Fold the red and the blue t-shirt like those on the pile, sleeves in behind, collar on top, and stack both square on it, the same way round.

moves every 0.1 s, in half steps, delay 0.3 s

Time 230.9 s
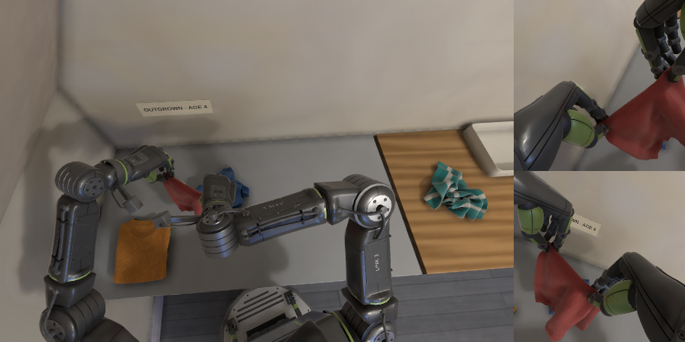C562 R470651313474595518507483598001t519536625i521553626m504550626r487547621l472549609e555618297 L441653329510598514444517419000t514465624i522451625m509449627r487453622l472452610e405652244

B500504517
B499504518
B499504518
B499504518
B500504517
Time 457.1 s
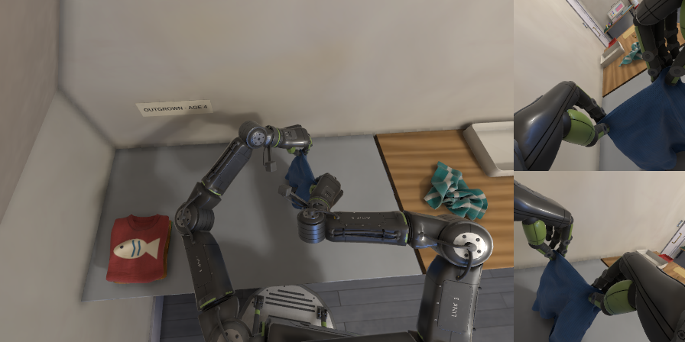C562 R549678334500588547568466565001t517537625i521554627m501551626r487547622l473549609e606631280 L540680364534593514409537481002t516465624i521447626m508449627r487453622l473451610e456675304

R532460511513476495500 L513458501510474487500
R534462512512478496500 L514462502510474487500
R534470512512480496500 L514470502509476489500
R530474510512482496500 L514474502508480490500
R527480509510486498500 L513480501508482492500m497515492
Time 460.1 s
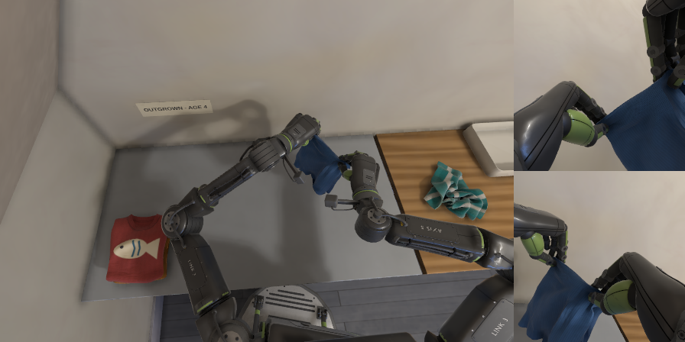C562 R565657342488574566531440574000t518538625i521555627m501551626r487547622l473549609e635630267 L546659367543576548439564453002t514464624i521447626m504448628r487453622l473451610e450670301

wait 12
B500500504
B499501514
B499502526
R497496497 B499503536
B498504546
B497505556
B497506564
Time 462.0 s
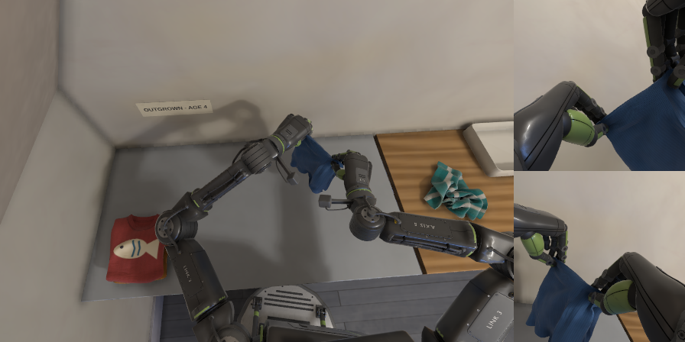C562 R558657343484574565527440575000t518538625i521555627m501550626r487547622l473549609e633630270 L537659367541576550442564450002t513464624i521447626m504448628r487453622l473451610e446670297

B497506570
B497507574
B497507577
B496507579
B496506579
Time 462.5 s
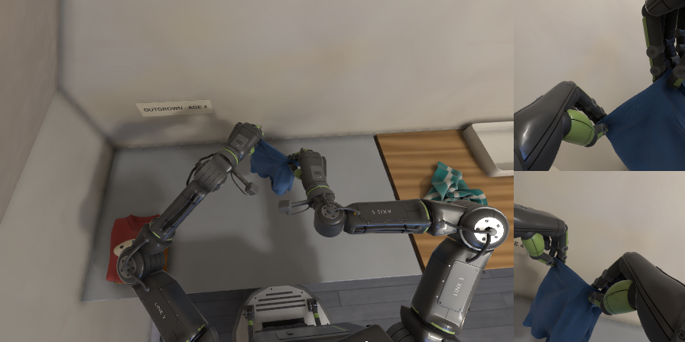C562 R524657343470574560509440579000t519538625i521555627m501550626r487547622l473549609e615630288 L499659361528576558455564438002t513464624i521447626m504448628r487453622l473451610e427670274

B497506576
B497506572
Rm503490495 Lt507465484 B497506567
B497505561
Li498522490 B498505552
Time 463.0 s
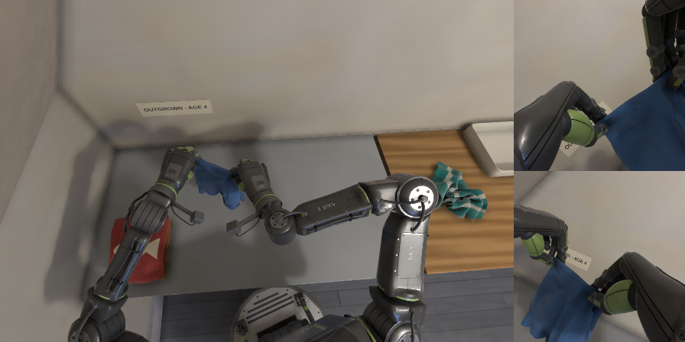C562 R487657333456574550488440579000t519538625i521555627m502550625r487547622l473549609e586630305 L458658344512576564473564428002t513464624i521447626m504448628r487453622l473451610e410670237

B498504542
Lt507465483 B499503532
B499502521
B500501510
hold
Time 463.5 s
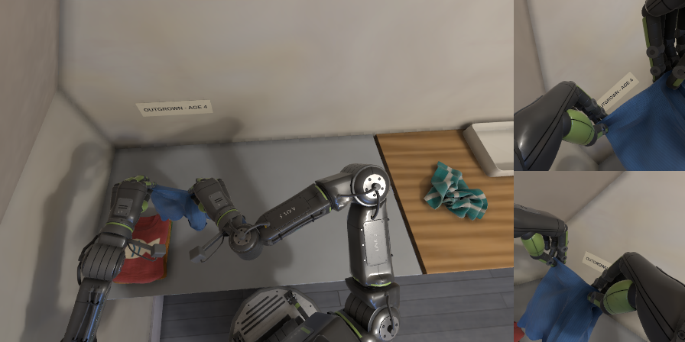C562 R459657318446574539472440575000t519538625i521554627m502549625r487547622l473549609e562630311 L428658322498576565489564424002t513464624i522448626m504448628r487453622l473451610e405670208

hold
hold
hold
hold
hold
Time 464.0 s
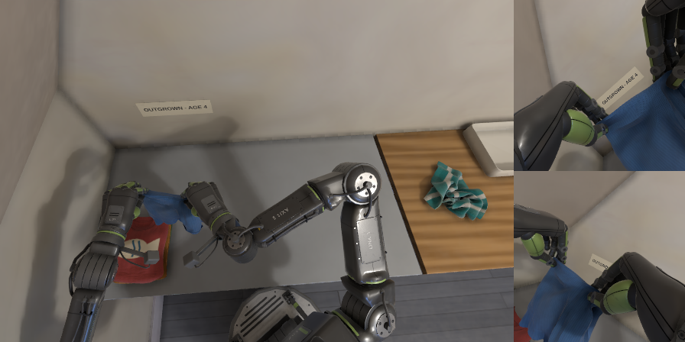C562 R455657315444574537469440574000t519538625i521554627m502549625r487547622l473549609e558630312 L424659318495576565492564424002t513464624i522448626m504448628r487453622l473451610e405670202

L503498499
hold
hold
R503498499
hold
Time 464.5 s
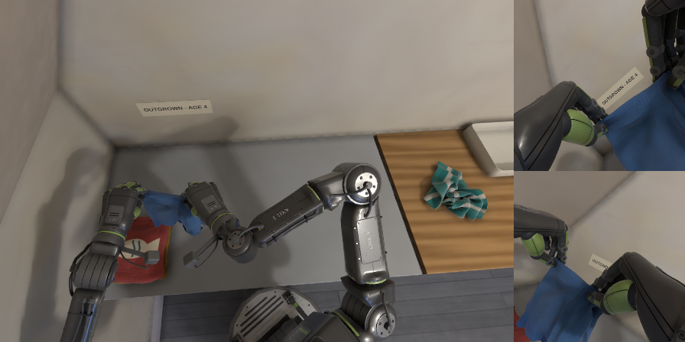C562 R455657315444574537469440573000t519538625i521554627m502549625r487547622l473549609e558630312 L424659318495576565492564424002t513464624i522448626m504448628r487453622l473451610e405670203

hold
hold
hold
Lt507464483
hold
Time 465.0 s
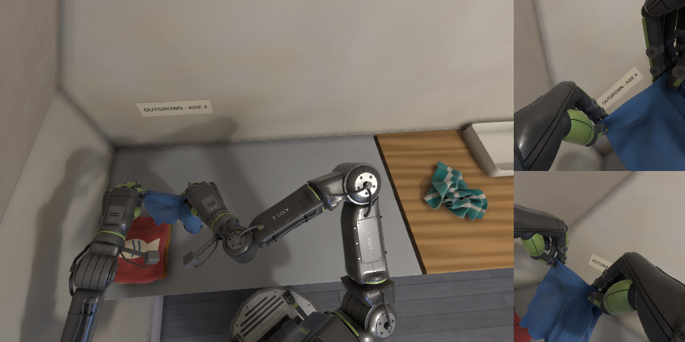C562 R455657315444574537469440573000t519538625i521554627m502549625r487547622l473549609e558630312 L424659318495576565492564424002t513464624i522448626m504448628r487453622l473451610e405671202

hold
hold
hold
hold
hold
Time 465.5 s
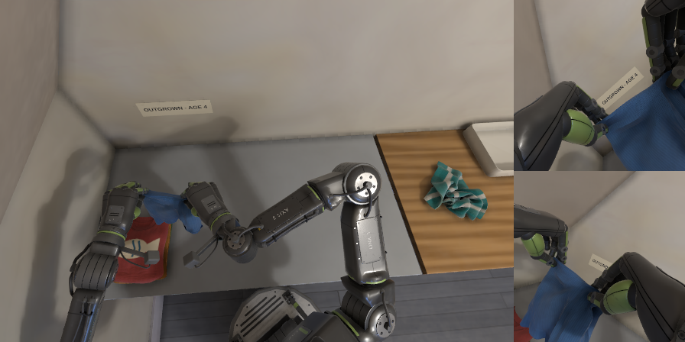C562 R455657315444574537469440573000t519538625i521554627m502549625r487547622l473549609e558630312 L424659318495576565492564424002t513464624i522448626m504448628r487453622l473451610e405671202

hold
R497498501 L496498500
R490498504500498500500 L488498502500498500500
R480498507500496500500 L480498502500496500500
R474498511502496501500 L474498504502496501500
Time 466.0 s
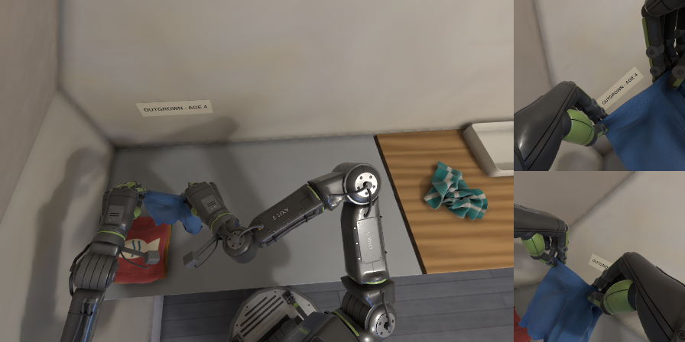C562 R455657315444574537469440573000t519538625i521554627m502549625r487547622l473549609e558630312 L424659318495576565492564424002t513464624i522448626m504448628r487453622l473451610e405671202

R467498512502494501500 L465496505502494501500
R460498512501494503500 L459498505502494501500
R458496513501494503500 L456496506502492501500
R456498512500492500500e474506496 L456498506500492500500
R456498512500492500500e472506495 L457496504500494500500
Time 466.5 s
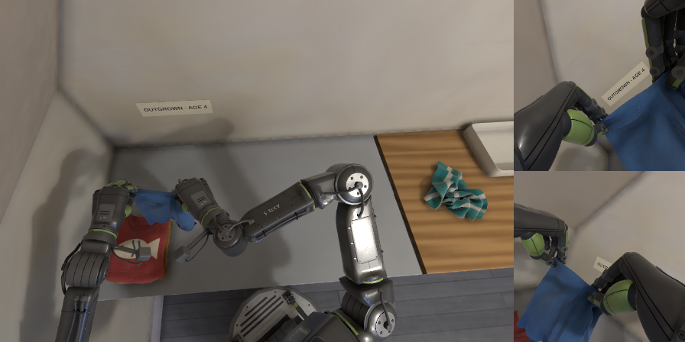C562 R447657318443574536466439572000t519538625i521554627m502549625r487547622l473549609e554632313 L416659319493576565494565424002t512464624i522448626m504448628r487453622l473451610e405671202

R455498509501494503500e469508496 L456498501502494501500
R456498508501494503500 L455498499502492501500
R455498505501492503500 L456500497502492501500
R455498503501492503500 L457498495502492501500
R457500504501494503500 L457500495502494501500
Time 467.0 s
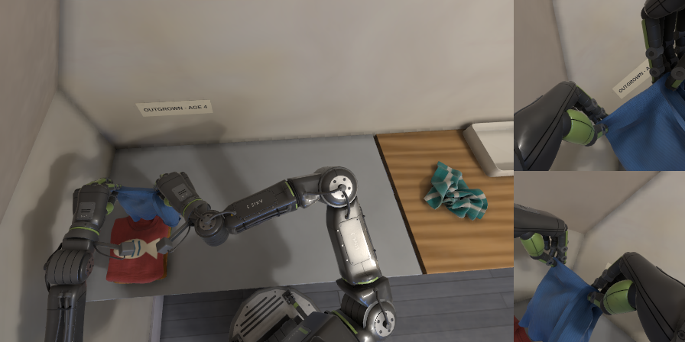C562 R434657321440573532462439569000t519538625i521554627m502549625r487547622l473549609e546634312 L403659320489575565499565424002t512464624i522448626m504448628r487453622l473451610e405671203

R457502504501494503500 L457502495502494501500
R458502502502494501500 L458504496502492501500
R463502500502494501500e470508488 L464504498
R470502500501494503500e474506489 L470502498500496500500
R480500500 L479500498500496500500
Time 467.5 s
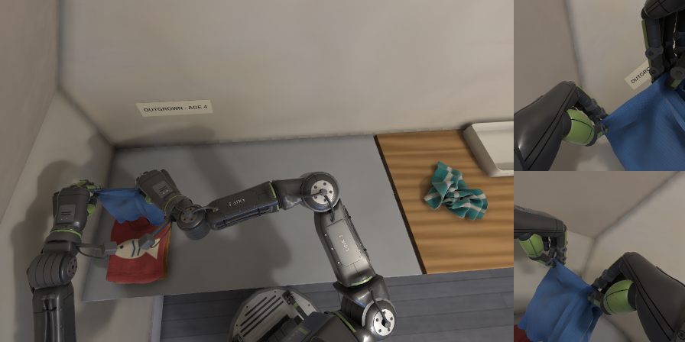C562 R421658322438573529459438566000t519538625i521554627m502549625r487547622l473549609e537638310 L390660319484574565504566425002t512464624i522448626m504448628r487453622l473451610e404672202

R488500502 L486498496
R494500498500498500500 L494500498502498501500
hold
L503498499500500500500
hold
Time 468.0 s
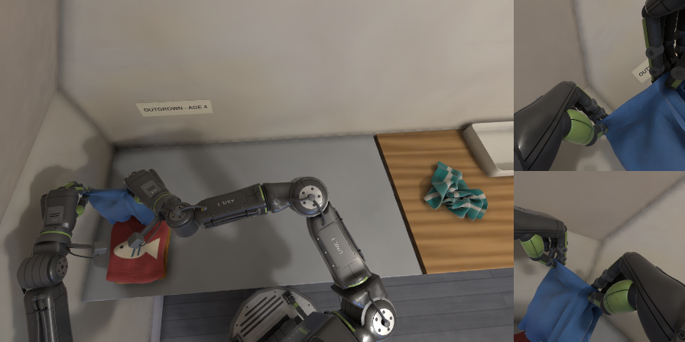C562 R414659323436572528457437565000t519538625i521554627m502549625r487547622l473549609e531640308 L383661319482574565506567426002t512464624i522448626m504447628r487453622l473451610e404672202

L504496500
hold
hold
R506496502 L504496500
hold
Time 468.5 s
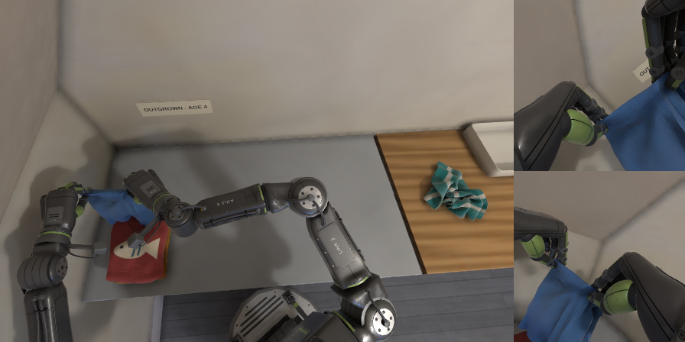C562 R414659322436572527456437564000t519538625i521554627m502549625r487547622l473549609e531640308 L383661319482574565506567426002t512464624i522448626m504447628r487453622l473451610e404672202

hold
L504496500
hold
hold
hold
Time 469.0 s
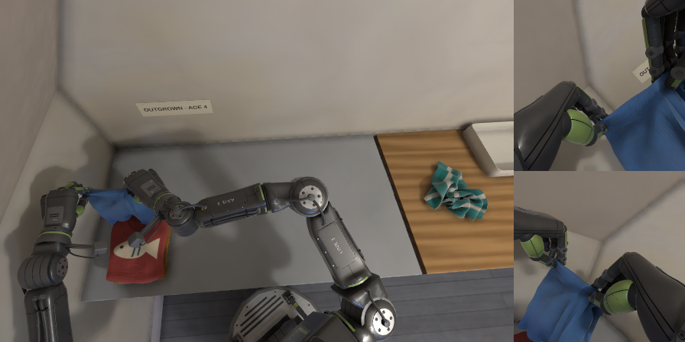C562 R414659323436572527456437564000t519538625i521554627m502549625r487547622l473549609e531640308 L383661319482574565506567426002t512464624i522448626m504447628r487453622l473451610e404672202

hold
hold
hold
hold
hold
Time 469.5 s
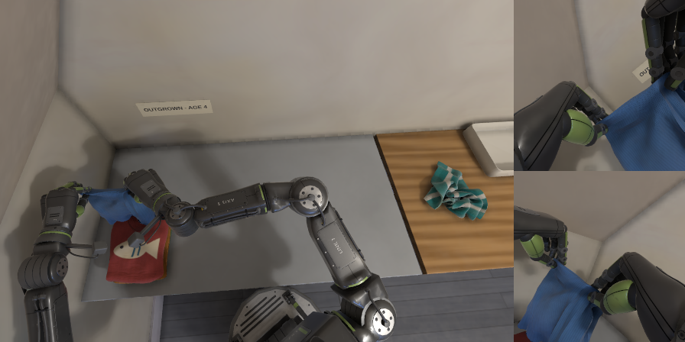C562 R414659323436572527456437564000t519538625i521554627m502549625r487547622l473549609e531640308 L383661319482574565506567426002t512464624i522448626m504447628r487453622l473451610e404672202

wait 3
R504504500 L502504501
R504510502 L501510503
R503520503 L503518503498500499500
R504524502498500499500 L503524503
R504528500 L504530502498500499500
R504532495498500499500 L502532496496500500500e499510493
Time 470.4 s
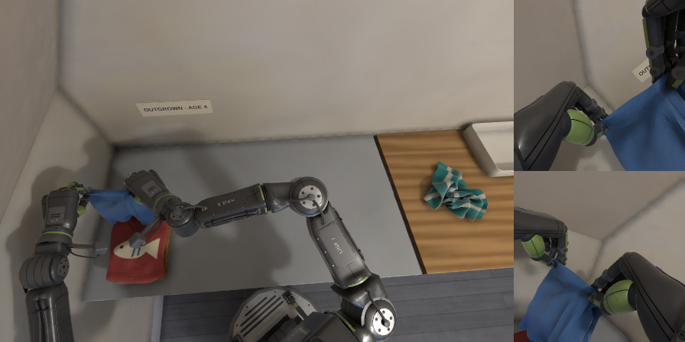C562 R414661323436572527456437564000t519538625i521554627m502549625r487547622l473549609e531641308 L383662319482574565506567426002t512464624i522448626m504447628r487453622l473451610e404673202

R504532484498500499500 L504530484e496510479
R507530473498500499500 L504528474e493512469
R508524466498500499500 L506524466498500499500
R506524464 L506522464
R506520464498500499500e490502494 L506520464497500501500
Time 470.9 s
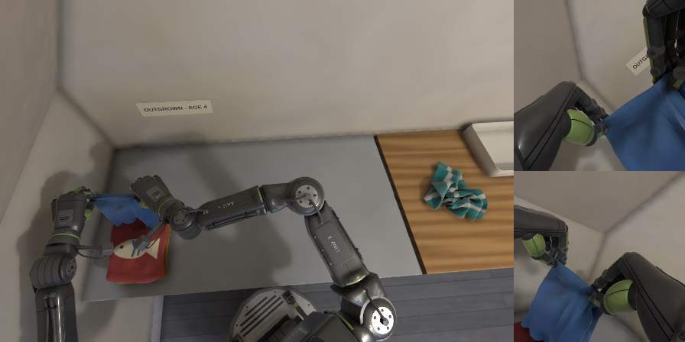C562 R414669322437573526456439565000t519538625i521554627m502549625r487547622l473549609e530645310 L383671318482576563507565424002t512464624i522448626m504447628r487453622l473451610e404676200

R509518463e490498492 L506518464497500501500
R510516461498500499500 L507516462
R508516460497500497500 L508516460498500499500
R506516464 L506516464496500498500
R508518466498500499500 L506518466
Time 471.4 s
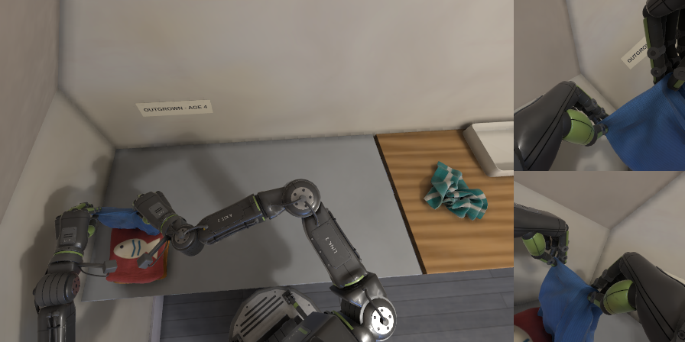C562 R415676312438574525456440566000t519538625i521554627m502549625r487547622l473549609e528646309 L384677309482576562507564423002t512464624i522448626m504448628r487453622l473451610e402679189

R508516471 L506516470
R506514474498500499500 L506514476497500501500
R505510483 L505510483
R505506487e493498495 L505508489
R505502493e497496497 L503504493
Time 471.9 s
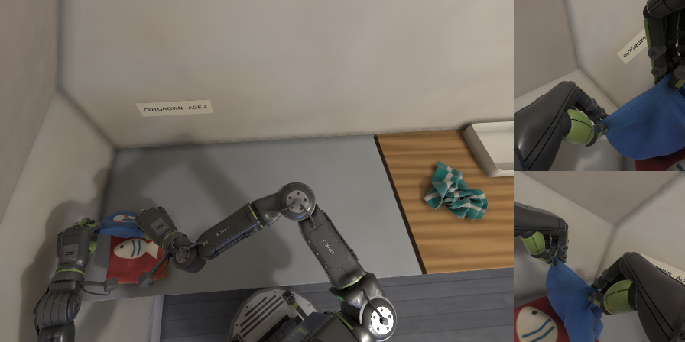C562 R416681303439575524455442567000t519538625i521554627m502549625r487547622l473549609e525648308 L385682299483578561507562422002t512464624i522448626m504448628r487453622l473451610e402681179

hold
hold
hold
hold
hold
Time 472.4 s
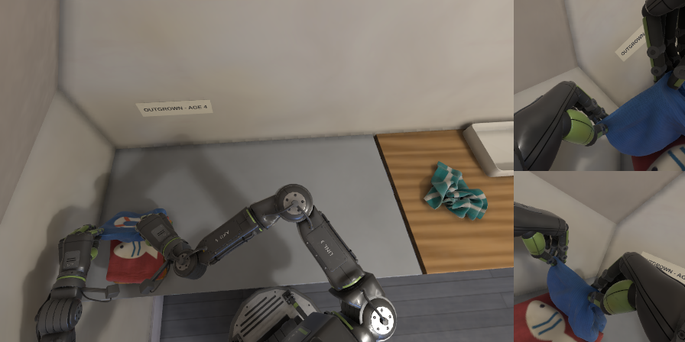C562 R417683300439576524455442568000t519538625i521554627m502549625r487547622l473549609e524648307 L386685296483578560507562421002t512464624i522448626m504448628r487453622l473451610e402681176

hold
R502500494 L502500494
R504504486 L505502489
R505508478498498499500 L504508480
R507512473 L505512472
R507516468 L505516467500498500500
R508520466 L508518466
R508522466e481508488 L508522466
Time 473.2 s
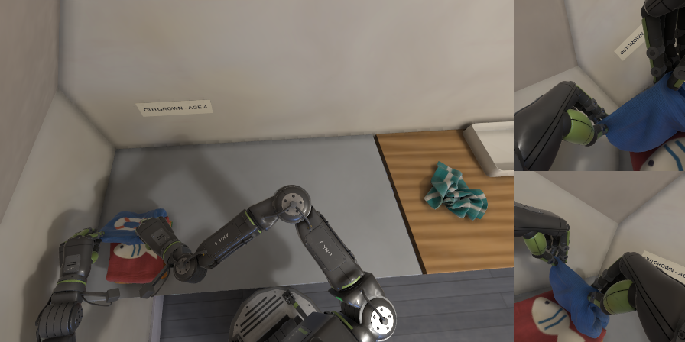C562 R417685297439576523454443568000t519538625i521554627m502549625r487547622l473549609e523648306 L386686293483578560507562421002t512464624i522448626m504448628r487453622l473451610e402682173

R508524466e480506485 L505524467
R507524468 L504524469
R507526468e483528495 L506526470
R508526471e483544499 L505528472
R507528473e483552499 L506528474
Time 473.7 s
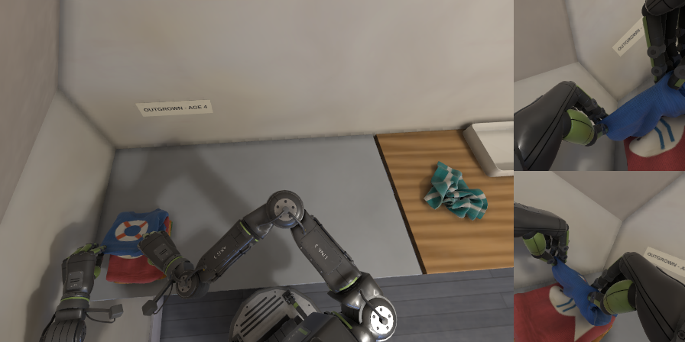C562 R418691288439576523454443568000t519538625i521554627m502549625r487547622l473549609e519650304 L387693284482578560507562422002t512464624i522448626m504448628r487453622l473451610e404682163

R506528476e488550502 L506528476
R504524480e489550500 L504526480
R504518484e495544502 L504518486
R505512489e497530501 L504512491
Re496516498 L504504495
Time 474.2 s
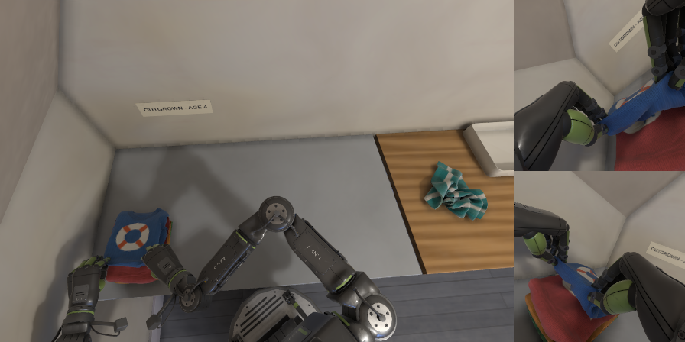C562 R419699281440576523454443568000t519538625i521554627m502549625r487547622l473549609e515661303 L388701277482578560508562422002t512464624i522448626m504448628r487453622l473451610e406682155

hold
hold
hold
hold
R503498499
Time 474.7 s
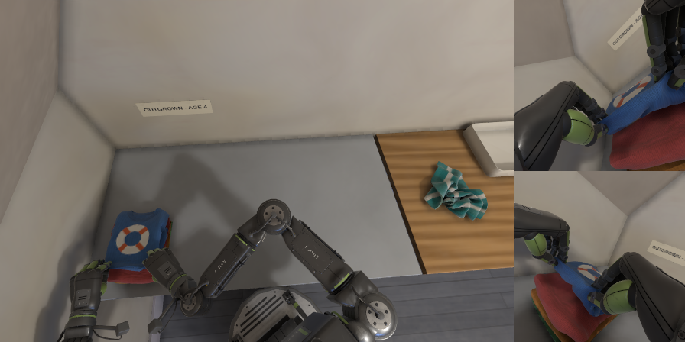C562 R419702279439576523454443568000t519538625i521554627m502549625r487547622l473549609e514668303 L388703275483578560507562422002t512464624i522448626m504448628r487453622l473451610e407682153

hold
R504498500
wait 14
R504500495 L502502494
R505504489e498518499 L504506491
R505508483499498502500e493530495 L504510484
R506512481e492528494 L505512483499500502500
R506512481e491530490 L503512482
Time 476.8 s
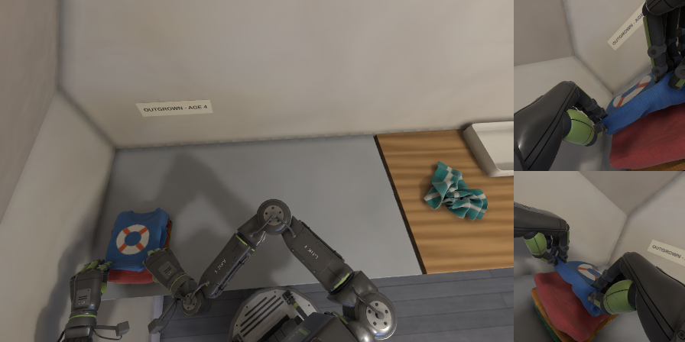C562 R419702279440576523454443568000t519538625i521554627m502549625r487547622l473549609e514668303 L388704275483578560508562422002t512464624i522448626m504448628r487453622l473451610e407682152

R506516481e491532490 L505518483
R505516483e493532491 L505516483
R504520484e493530491 L504520484
R504512486e495526491 L503512488
R504508491e497526492 L504510491
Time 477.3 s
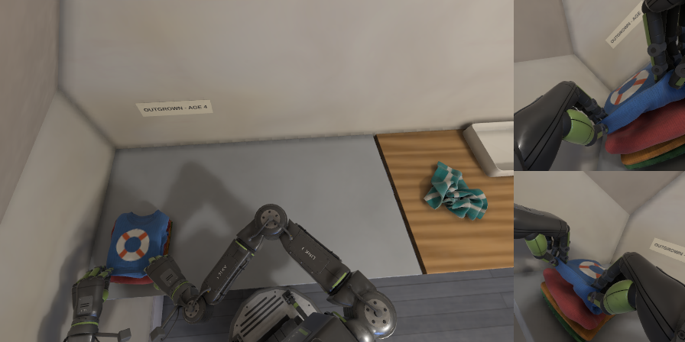C562 R419706274439576522454443568000t519538625i521554627m502549625r487547622l473549609e512676302 L388707271482578560507562422002t512464624i522448626m504448628r487453622l473451610e409680148

R504504495 L504504495
hold
hold
L502498501
hold
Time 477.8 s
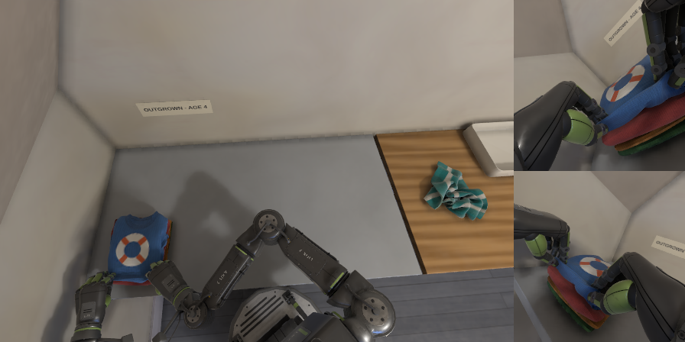C562 R419710271439576522454443568000t519538625i521554627m502549625r487547622l473549609e512683300 L389711268482578560507561421002t512464624i522448626m504448628r487453622l473451610e410680146

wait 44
R503496499t500534483i497476489r500501500 L503496499t507465484m501515492l499499500
R503494499t499521490i499488495m502499497r499509501l498507501e501514498 Lt505477490i498510496m500505495r499492501l497492501
R503492497t496497499i500508500m501517501r498523502l497522502e500520496 L503494497t503502499i499487501m499488498r499481502l497478502
Rt495477500i499524499m501525500r499530501l499529500e500518496 L503494497t502521500i500474500m499476498r498470500l500471500
R503492499501500503500t495471500i499524498m501525500r501522500 L503492499t502526501i499475499m500475498r501477500
R503492499i499519498m502514499r502509498 L504494500t501523500i499483498r502489498
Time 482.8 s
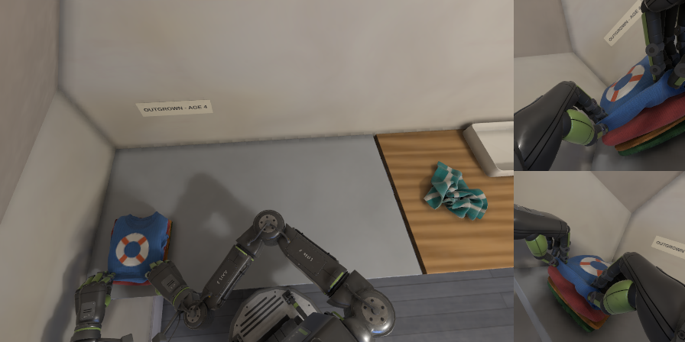C562 R419710271439576522454443568000t520538624i522555627m502551625r487551622l472552610e512684300 L389711268482578560507561421002t513464624i522447626m504446628r487449622l471447610e410680146

Rt500491500m501509500r501506498l502507499 L504494500t500509499i499492498r502493499l501493499
R503494497500500500500i500502500 L504494500t500501500i500497500m500498500
R503492497 L505492498
Rt500501500m500501500r500502500
R503494499 L503494499
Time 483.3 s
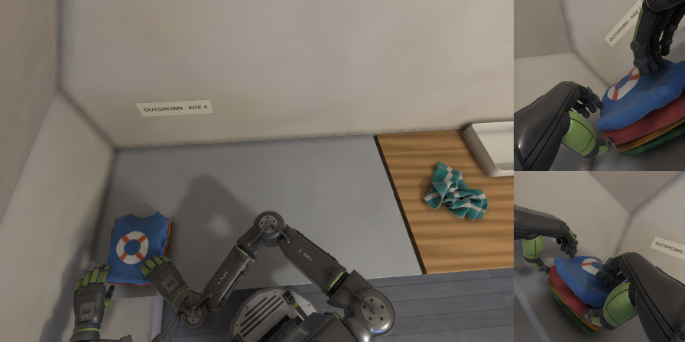C562 R420709271439576523454442568053t515512624i521581625m504578625r487578622l472580610e512686300 L388710267482578560507561421053t515488624i521420625m504420625r488422622l472419610e410680146

R503494499 L503494499
R503494499 L503492499
R503494499
hold
R503496499 L504496500
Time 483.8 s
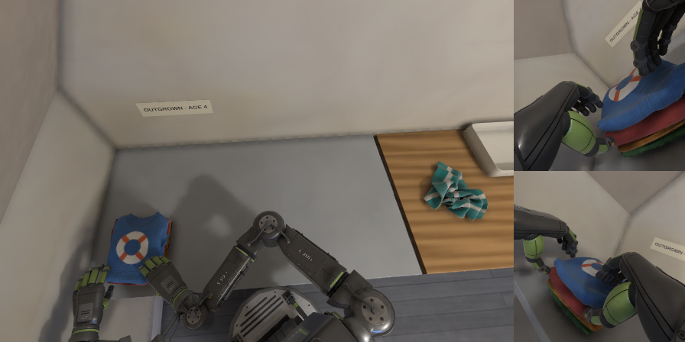C562 R420707270439576523454442568052t515513624i521581625m504580625r487581621l473582609e512685300 L389709267482578559507561421052t515487625i521419626m504420625r488420622l472417610e410679145

hold
hold
R504488491499502497500 L504488491497502501500
R505476483497504497500 L505476483496504500500
R508462480496506494500 L507462479494504500500
R515456480495508491500e481472483 L510456480490506498500
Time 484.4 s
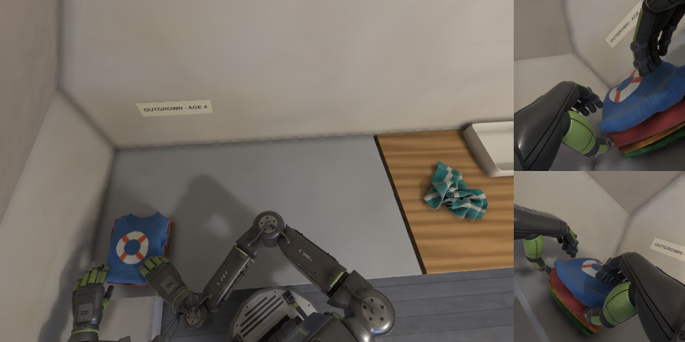C562 R420707270439576523454443568052t515513624i521581625m504580625r487581621l473582609e511685300 L389708267482579559507561421052t515487625i521419626m504420625r488420622l472417610e410679145

R524454490492512488500e481456483 L513454490487508499500
R529456497492516484500e487444490 L515456500487510501500
R540458504492516484500e492434492 L517456505487512501500e494500508
R548462505492518484500e499430497 L521460507487512499500e486500522
R556464506492518484500e506428500 L522464509487510499500e487498525
